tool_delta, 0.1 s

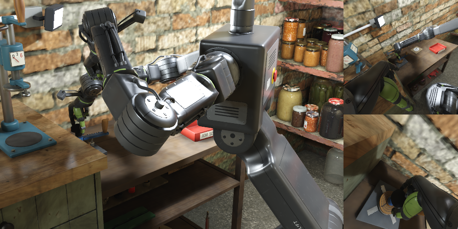R -346 640 1470, 0 100 -1, -59 0 81, 37, tips 15 11 124, 15 82 126, 7 44 74, -9 39 65, -21 39 59. L -138 341 1061, 28 95 17, 49 1 -87, 72, tips 15 12 123, 15 -106 124, 6 -44 74, -10 -40 66, -21 -39 60. Base. Camera 750, 0 37 93, 100 -1 0

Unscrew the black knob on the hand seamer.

R500500499500499524478t500512500i500488500m500500500r500501501l500500500 L499500500t500500500i500500500m500500501r500500500l500500500 B500500500
